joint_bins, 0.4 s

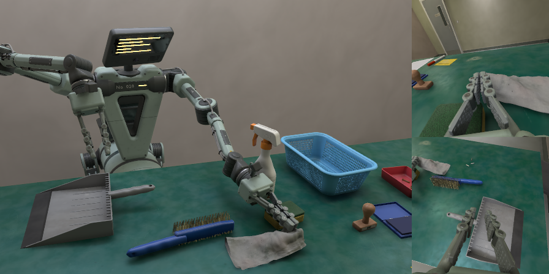R joints 129 44 -115 92 -86 63 -129, 700 -212 189, 62 8 -78, -3 -99 -13, 24. L joints 85 4 -104 18 25 -25 -97, 993 204 53, 96 19 -23, 19 -98 0, 2. Torso joints 192. Camera 1557 -295 595, -83 38 -40, 40 92 4

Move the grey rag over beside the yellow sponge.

128 128 128 128 128 128 128 52 126 127 128 125 125 125 133 0 128
